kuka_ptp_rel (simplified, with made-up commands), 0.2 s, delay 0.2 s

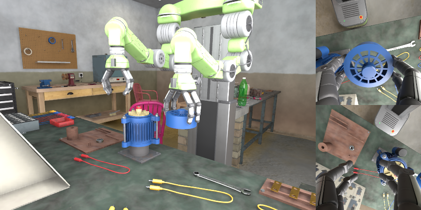R joints -10 -1 85 33 109 160 0, 530 -117 253, 0 0 -100, -50 87 0, 62, tips 18 -44 147, 18 34 147, -18 34 147, -18 -34 147. L joints -3 -18 80 54 65 -154 -34, 486 177 186, 0 -1 -100, 20 98 -1, 95, tips 20 56 148, 18 -55 147, -18 -55 147, -18 56 147. Torso joints 804. Base. Camera 1076 573 356, -75 -64 -18, -65 76 1

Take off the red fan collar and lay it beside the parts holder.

R: PTP_REL {A1 -3.28, A2 3.42, A3 1.06, A4 -5.57, A5 2.65, A6 -3.05, A7 5.93}
R: GRIP(35.5)
R: SET_thumb({thumb_x 0.0, thumb_y 7.6, thumb_z 0.0})
R: SET_index({index_x 0.0, index_y 0.1, index_z 0.1})
R: SET_middle({middle_x 0.0, middle_y 0.1, middle_z 0.0})
R: SET_ring({ring_x 0.0, ring_y -0.1, ring_z 0.1})
L: PTP_REL {A1 0.08, A2 -0.16, A3 -7.31, A4 4.33, A5 -3.67, A6 5.58, A7 -17.01}
L: GRIP(80.2)
L: SET_thumb({thumb_x -0.8, thumb_y 0.9, thumb_z 0.0})
L: SET_index({index_x 0.0, index_y -1.0, index_z 0.0})
SET_torso({t1 -8.4})
